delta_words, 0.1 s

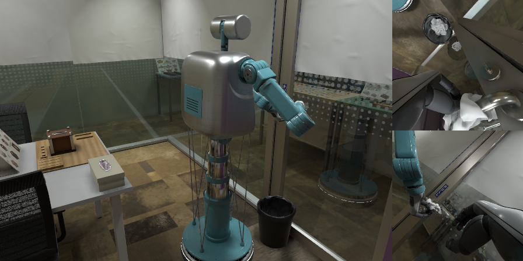R 591 475 1583, 28 77 58, 34 -64 69, 30, tips 15 24 124, 24 69 126, 7 70 125. L 609 546 1835, 91 -3 42, -14 -97 22, 0, tips 13 -43 124, 21 -51 125, 4 -52 126. Base. Camera 1517, -1 34 94, 100 2 0

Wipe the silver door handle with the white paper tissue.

R right 0 open 1t500500500 L left 15 up 1 away 27t503487495i499509496m500507497 B500500500
